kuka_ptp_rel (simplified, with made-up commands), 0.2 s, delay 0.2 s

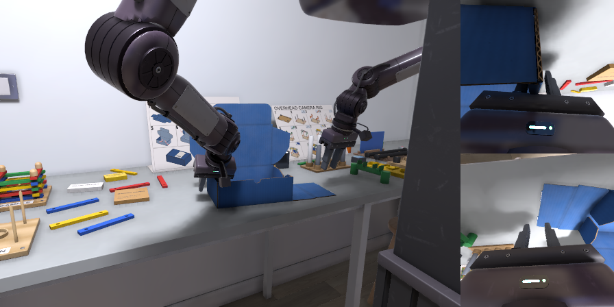R joints 37 55 -77 103 -41 -39 103, 414 -209 82, 29 6 -96, -17 99 1, 31. L joints 1 32 -49 89 15 -44 39, 466 182 30, 61 5 -79, 6 99 11, 31. Torso joints 930. Base. Camera -315 375 302, 93 -31 -21, -32 -95 1

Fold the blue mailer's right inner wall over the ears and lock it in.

R: PTP_REL {A1 -1.36, A2 -1.79, A3 -0.65, A4 -4.07, A5 3.51, A6 0.58, A7 -1.25}
